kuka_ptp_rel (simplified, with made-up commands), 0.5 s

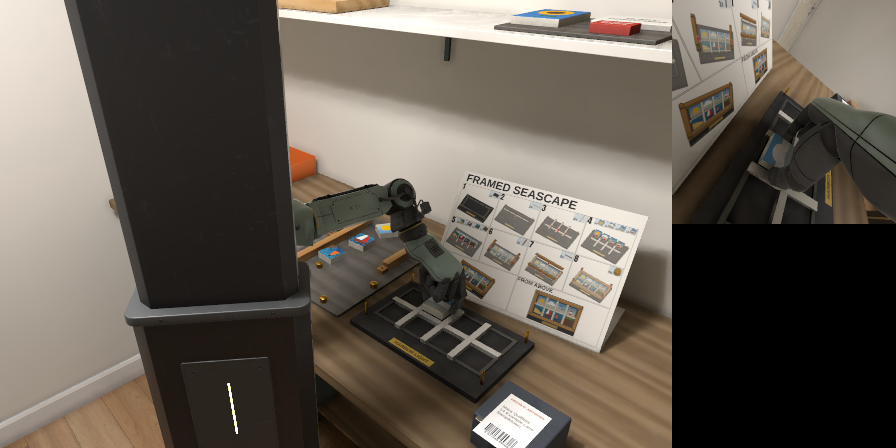R joints 60 0 87 -37 -82 84, 184 -423 52, 0 0 -100, -77 -64 0, 33, tips 19 21 148, 20 91 150, 8 54 76, -14 51 67. Torso joints 826. Base. Camera -776 -137 782, 88 -5 -47, -7 -100 -3

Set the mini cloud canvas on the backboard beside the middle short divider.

PTP_REL {A1 -0.15, A2 0.25, A3 -1.47, A4 -0.40, A5 0.66, A6 1.16}
GRIP(17.2)
